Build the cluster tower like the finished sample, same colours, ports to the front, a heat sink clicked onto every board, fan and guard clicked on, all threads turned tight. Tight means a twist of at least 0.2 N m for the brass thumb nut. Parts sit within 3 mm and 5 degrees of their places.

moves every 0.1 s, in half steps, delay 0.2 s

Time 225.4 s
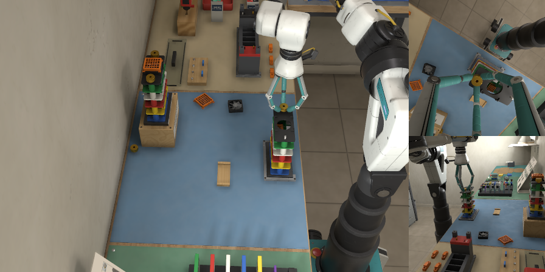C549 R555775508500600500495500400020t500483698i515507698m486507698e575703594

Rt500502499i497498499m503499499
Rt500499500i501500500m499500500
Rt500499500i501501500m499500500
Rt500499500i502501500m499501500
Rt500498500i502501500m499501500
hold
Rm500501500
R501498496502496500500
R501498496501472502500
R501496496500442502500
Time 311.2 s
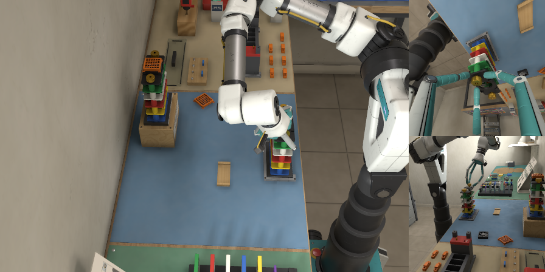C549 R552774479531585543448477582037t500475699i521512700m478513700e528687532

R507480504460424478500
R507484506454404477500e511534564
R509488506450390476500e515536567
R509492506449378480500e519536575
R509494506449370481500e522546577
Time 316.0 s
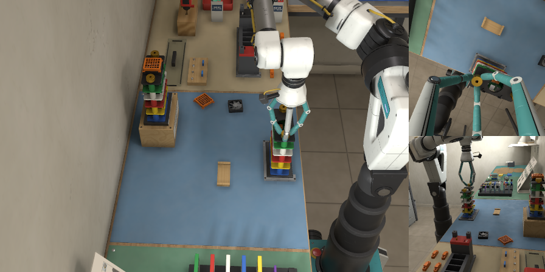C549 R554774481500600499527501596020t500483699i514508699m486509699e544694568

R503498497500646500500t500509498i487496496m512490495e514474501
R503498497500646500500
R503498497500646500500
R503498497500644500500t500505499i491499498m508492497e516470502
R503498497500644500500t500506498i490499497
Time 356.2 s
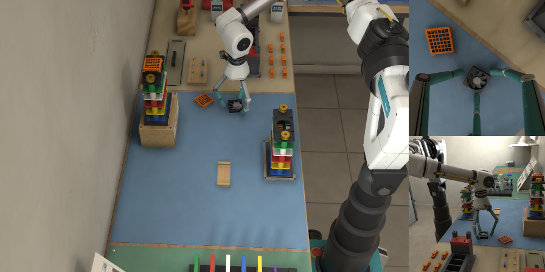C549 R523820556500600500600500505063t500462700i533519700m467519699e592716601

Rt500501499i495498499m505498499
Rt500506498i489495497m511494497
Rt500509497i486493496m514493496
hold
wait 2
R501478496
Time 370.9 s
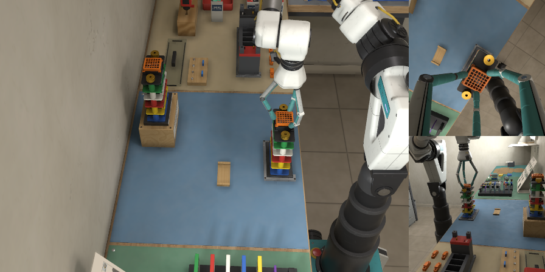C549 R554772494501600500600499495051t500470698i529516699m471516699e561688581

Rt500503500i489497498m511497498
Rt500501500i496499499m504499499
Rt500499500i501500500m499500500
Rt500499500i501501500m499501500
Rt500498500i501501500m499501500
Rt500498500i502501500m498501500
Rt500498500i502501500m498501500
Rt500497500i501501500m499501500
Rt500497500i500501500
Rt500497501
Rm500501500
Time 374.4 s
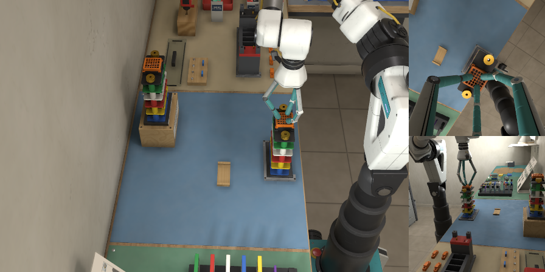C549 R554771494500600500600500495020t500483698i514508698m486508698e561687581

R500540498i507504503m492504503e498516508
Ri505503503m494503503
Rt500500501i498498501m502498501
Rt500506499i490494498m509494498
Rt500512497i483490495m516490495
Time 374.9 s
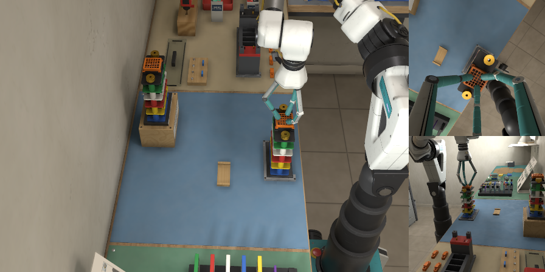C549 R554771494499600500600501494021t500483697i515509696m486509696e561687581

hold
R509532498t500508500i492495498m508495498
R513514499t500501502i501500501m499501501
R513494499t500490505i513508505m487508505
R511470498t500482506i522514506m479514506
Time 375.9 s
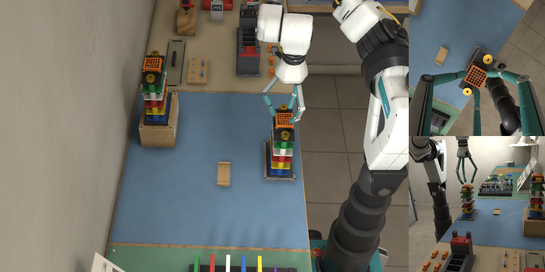C549 R554765494500600500600500495051t500468700i528516699m473516699e563685581

R503464497t500501500
hold
hold
R500498498
hold
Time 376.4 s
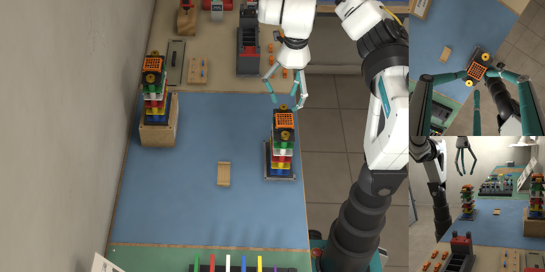C549 R554754494500600500600500495050t500469699i528516700m472516700e566680581

hold
hold
hold
hold
hold
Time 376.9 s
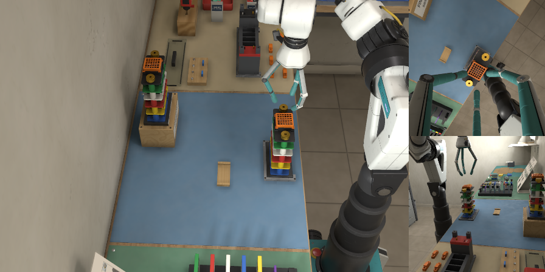C549 R554754494500600500600500495050t500469699i528516700m472516700e566680581

hold
R503498497
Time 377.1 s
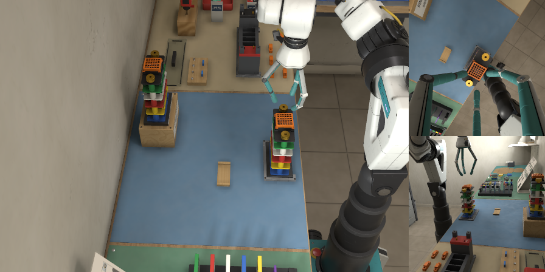C549 R554754494500600500600500495050t500469699i528516700m472516700e566680581

done
